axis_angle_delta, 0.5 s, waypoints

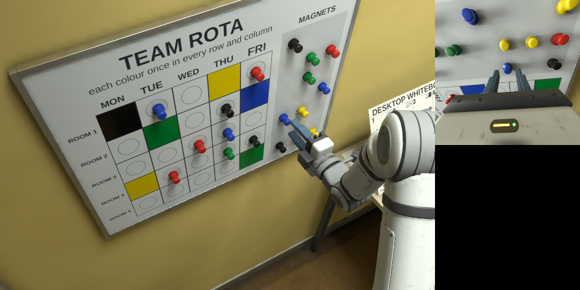R 662 -16 1105, 94 34 0, -1 1 -100, 35. Camera 19 246 1880, 63 -5 -78, -13 -99 -4

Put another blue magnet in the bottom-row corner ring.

position: 2.0 0.7 0.0; rotation: 0.10 -0.46 -0.88 0.2
